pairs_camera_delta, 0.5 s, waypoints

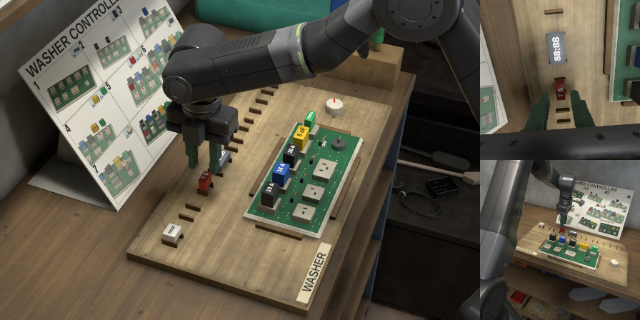R -62 6 1258, 0 75 66, 93 25 -28, 30. Base. Camera 918, 0 -75 -66

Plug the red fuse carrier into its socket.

position x=+0 y=+25 z=+21 rotation rx=-0.1 ry=+0.1 rz=-0.1 | base forward=+0 left=+0 turn_left=+0.0
